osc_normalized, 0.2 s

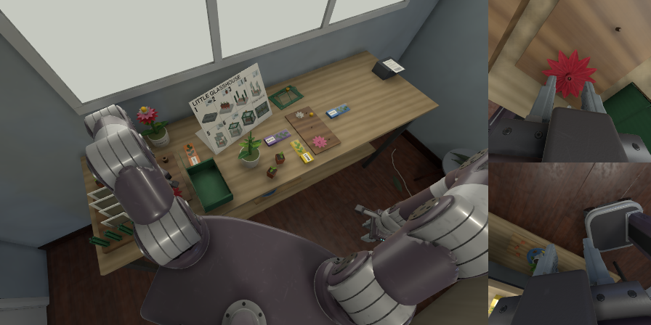R 305 -370 961, 0 0 -100, -100 8 0, 40. L 268 457 895, -1 0 -100, 97 -26 -1, 40. Base. Camera 6 19 1795, 48 14 -87, 28 -96 0

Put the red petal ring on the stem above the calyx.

[0.000, 0.000, 0.000, 0.000, 0.000, 0.000, 0.15, -0.002, -0.008, -0.021, 0.000, 0.000, 0.000, 0.15, 0.000, 0.000, 0.000]
